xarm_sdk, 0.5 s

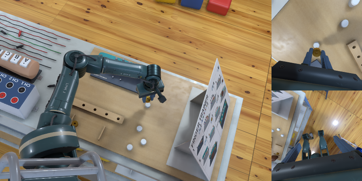R 335 -109 328, 0 0 -100, 0 -100 0, 110. L 468 429 75, 1 0 -100, -100 -1 -1, 27. Base. Camera 150 -115 1217, 21 45 -87, 95 -31 7
right.set_servo_cartesian([335.0, -108.7, 327.7, -179.9, 0.1, -0.1])
right.set_gripper_position(850)
left.set_servo_cartesian([467.8, 428.9, 74.9, -179.7, 0.1, -89.7])
left.set_gripper_position(208)
base.move(0.0, 0.0, 0.0)

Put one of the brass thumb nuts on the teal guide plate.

right.set_servo_cartesian([335.1, -108.8, 327.6, -179.9, 0.1, -0.1])
left.set_servo_cartesian([493.0, 528.5, 109.2, -179.4, 0.3, -39.2])
left.set_gripper_position(3)
base.move(0.0, -0.1, 0.0)
